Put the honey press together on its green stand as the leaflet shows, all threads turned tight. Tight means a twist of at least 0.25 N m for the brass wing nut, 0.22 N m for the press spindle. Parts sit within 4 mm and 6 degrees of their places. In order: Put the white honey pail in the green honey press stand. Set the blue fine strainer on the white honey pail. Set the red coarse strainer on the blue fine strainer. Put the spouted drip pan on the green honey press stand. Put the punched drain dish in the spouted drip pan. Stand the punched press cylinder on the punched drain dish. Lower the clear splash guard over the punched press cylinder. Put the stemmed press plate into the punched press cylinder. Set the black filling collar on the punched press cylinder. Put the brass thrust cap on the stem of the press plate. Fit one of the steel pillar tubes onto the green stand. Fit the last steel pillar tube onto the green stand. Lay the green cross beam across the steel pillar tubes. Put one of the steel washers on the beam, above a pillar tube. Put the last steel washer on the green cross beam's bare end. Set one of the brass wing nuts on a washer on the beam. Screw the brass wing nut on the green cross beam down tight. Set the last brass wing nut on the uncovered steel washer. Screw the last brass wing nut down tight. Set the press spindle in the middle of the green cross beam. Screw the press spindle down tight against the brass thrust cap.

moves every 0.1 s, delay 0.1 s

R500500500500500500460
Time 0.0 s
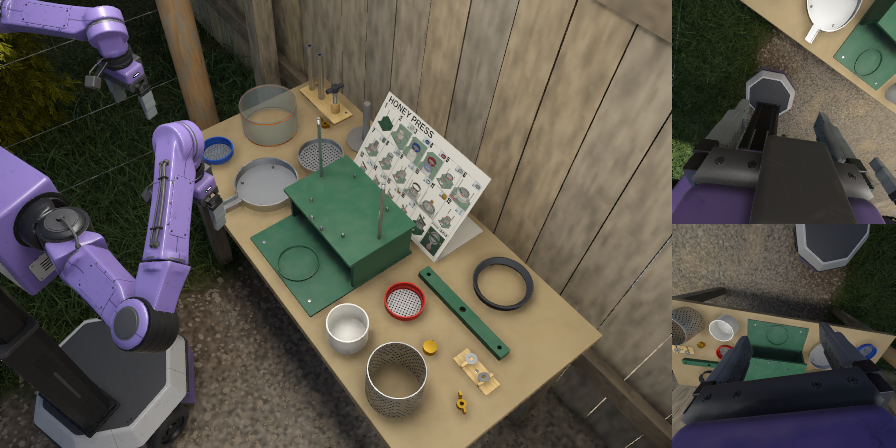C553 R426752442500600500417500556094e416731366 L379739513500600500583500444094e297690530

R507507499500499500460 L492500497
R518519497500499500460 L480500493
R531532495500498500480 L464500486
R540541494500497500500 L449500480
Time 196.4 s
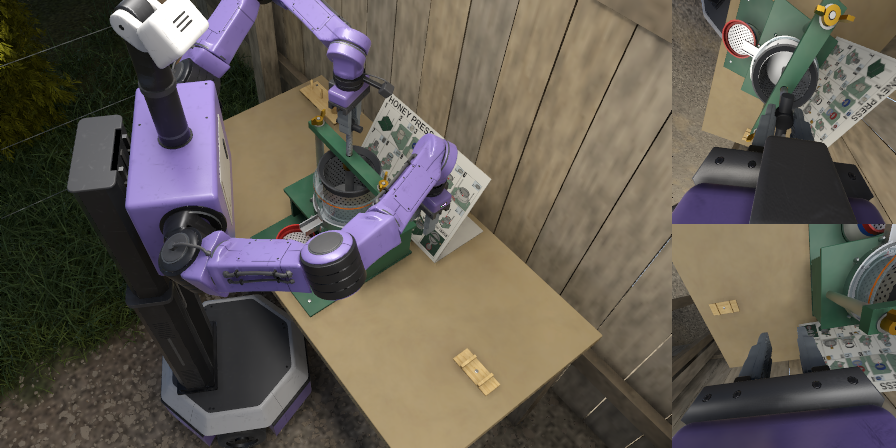C553 R546766445500600500440500580038e498700377 L506744499501600500558500581025e455688566

L500502501501500500540
L500502500501500500540
L500500500500499500517
hold
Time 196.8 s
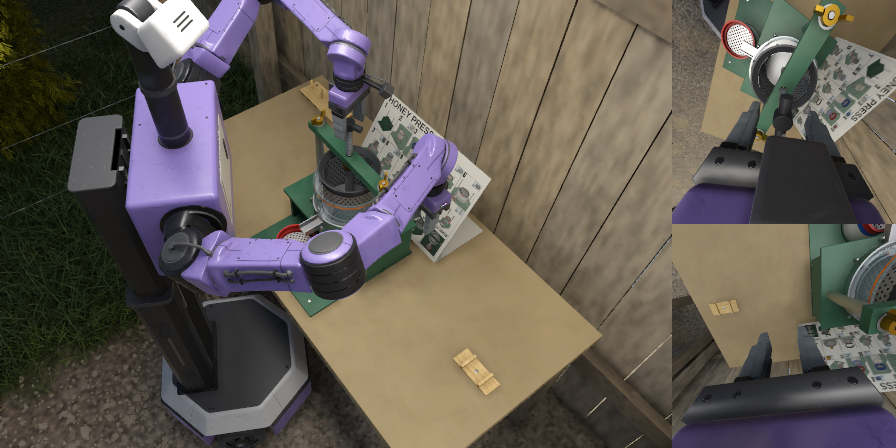C553 R546766445500600500440500580038e498700377 L507744500501600500558499581065e455688566

hold
L499500500500500500500
hold
hold
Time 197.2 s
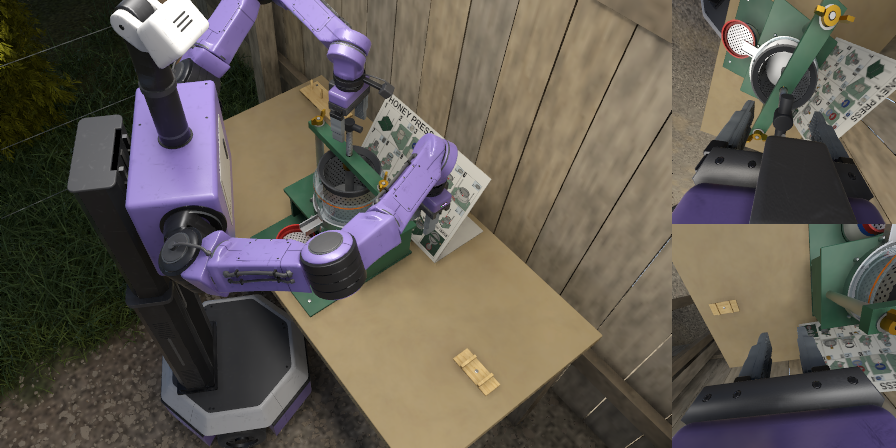C553 R546766445500600500440500580038e498700377 L506744500501600500558499582080e455688566

hold
L500499500
L501497500500498501500
L502496494
L505497485
L509499472500497500500
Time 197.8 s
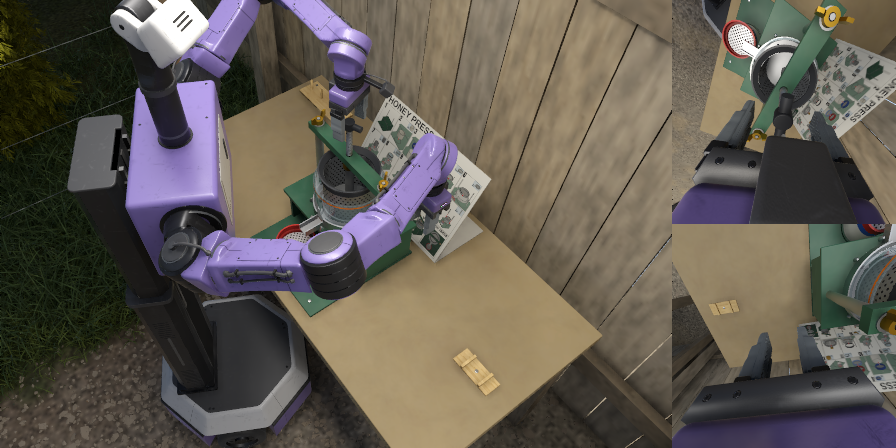C553 R546766445500600500440500580038e498700377 L507743499500600500556500583080e456688565

L514500457500492500500
L505501453500488500500
L486501458500486500500
L466501475499485500500
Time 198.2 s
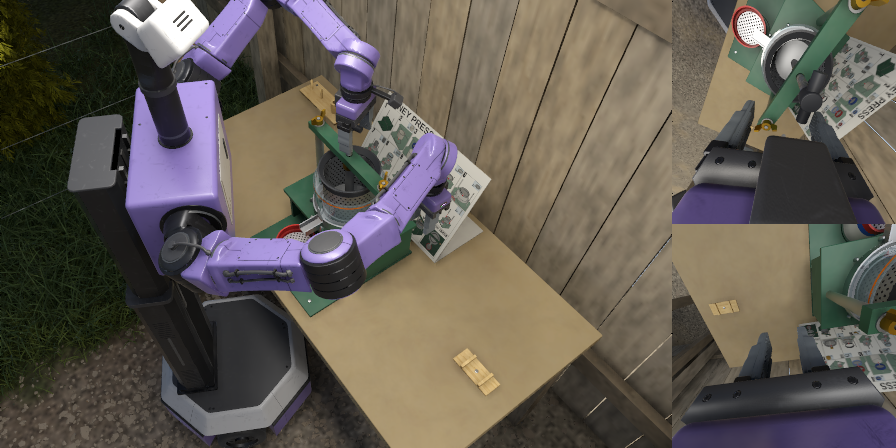C553 R546766445500600500440500580038e498700377 L510743486500600501548499587080e464686555

L454501496499485499500
L456501517499485499500
L468501536500485500500
L493501542500485501500
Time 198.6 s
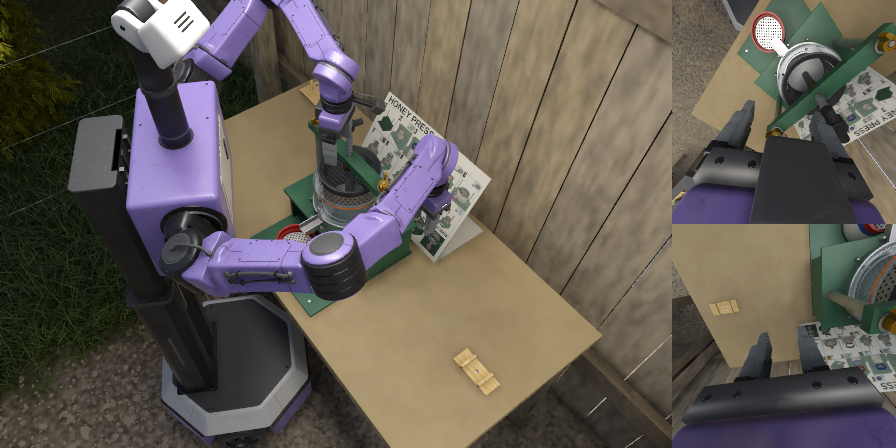C553 R546766444500600500440500580038e498700377 L498744483501600500535500594080e460686559

L523501538500485501500
L546501524500485501500
L559501506500485500500
L556501485501485500500
